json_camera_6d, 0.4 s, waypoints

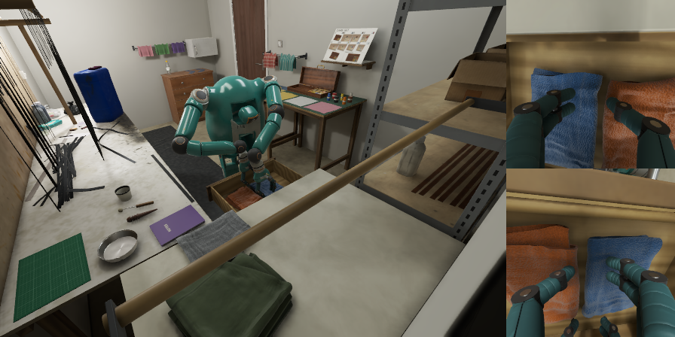R -9 75 1325, 26 82 52, 71 -53 47, 43, tips 0 -31 146, 12 29 147, -12 30 147. L 79 128 1231, 31 82 48, -78 51 -37, 43, tips 0 31 146, 12 -29 147, -12 -30 147. Base. Camera 1554, -5 -84 -54
{"right": {"position": [-0.009, 0.075, 1.325], "rotation": [-0.654, -0.241, 0.717, 0.709, -0.526, 0.470], "gripper": 0.043, "thumb": [0.000, -0.031, 0.146], "index": [0.012, 0.029, 0.147], "middle": [-0.012, 0.030, 0.147]}, "left": {"position": [0.079, 0.128, 1.231], "rotation": [0.548, 0.263, -0.794, -0.777, 0.511, -0.367], "gripper": 0.043, "thumb": [0.000, 0.031, 0.146], "index": [0.012, -0.029, 0.147], "middle": [-0.012, -0.030, 0.147]}, "base": [0.000, 0.000, 0.000]}

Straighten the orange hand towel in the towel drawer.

{"right": {"position": [-0.025, 0.008, 1.272], "rotation": [-0.658, -0.259, 0.707, 0.735, -0.422, 0.530], "gripper": 0.045, "thumb": [0.000, -0.032, 0.146], "index": [0.012, 0.031, 0.147], "middle": [-0.012, 0.031, 0.147]}, "left": {"position": [0.061, 0.061, 1.178], "rotation": [0.561, 0.260, -0.786, -0.801, 0.408, -0.438], "gripper": 0.045, "thumb": [0.000, 0.031, 0.146], "index": [0.012, -0.031, 0.147], "middle": [-0.012, -0.030, 0.147]}, "base": [0.000, 0.000, 0.000]}
